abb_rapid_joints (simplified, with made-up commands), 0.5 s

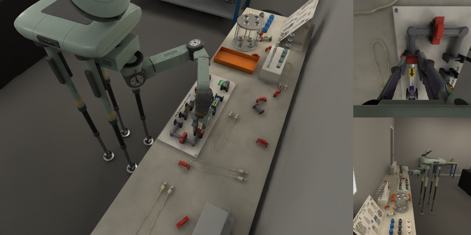R joints -51 98 83 119 79 92 25, 637 -69 88, 0 0 -100, -100 7 0, 27. Torso joints 618. Base. Camera 805 -709 1080, -25 53 -81, 91 41 -1
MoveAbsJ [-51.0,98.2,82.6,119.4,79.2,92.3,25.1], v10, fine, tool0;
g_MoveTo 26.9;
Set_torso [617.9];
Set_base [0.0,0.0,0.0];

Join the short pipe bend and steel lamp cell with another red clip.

MoveAbsJ [-51.1,97.2,84.1,119.9,80.9,91.4,24.9], v30, fine, tool0;
g_MoveTo 0.1;
Set_base [0.0,0.1,0.0];
